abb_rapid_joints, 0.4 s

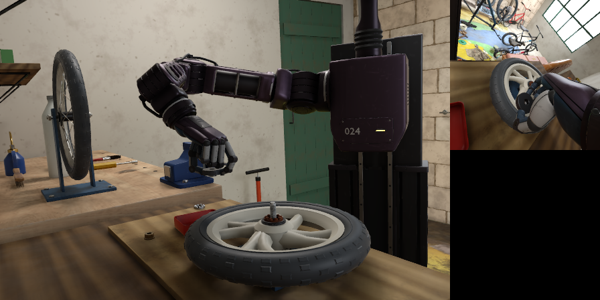R joints 115 59 -121 91 138 -67 -74, 468 -224 146, 0 1 -100, -2 100 1, 19, tips 14 17 91, 14 60 92, 6 38 53, -8 36 47, -18 35 43. Torso joints 636. Base. Camera 1036 119 278, -87 -48 -12, -48 88 -6
MoveAbsJ [114.9,59.4,-120.6,91.3,138.3,-66.8,-73.7], vmax, fine, tool0;
g_MoveTo 18.7;
Set_thumb [13.5,17.4,90.8];
Set_index [14.1,59.6,91.6];
Set_middle [5.6,37.8,53.0];
Set_ring [-8.2,35.7,47.3];
Set_little [-17.9,35.2,42.7];
Set_torso [635.6];
Set_base [0.0,0.0,0.0];

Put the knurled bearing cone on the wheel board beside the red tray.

MoveAbsJ [117.8,73.5,-121.8,91.2,132.1,-69.2,-69.7], vmax, fine, tool0;
g_MoveTo 3.6;
Set_thumb [14.1,24.6,88.3];
Set_index [15.9,50.4,88.2];
Set_middle [5.6,37.6,52.8];
Set_ring [-8.3,35.3,48.1];
Set_little [-17.6,35.3,42.7];
Set_base [0.1,-0.1,0.0];
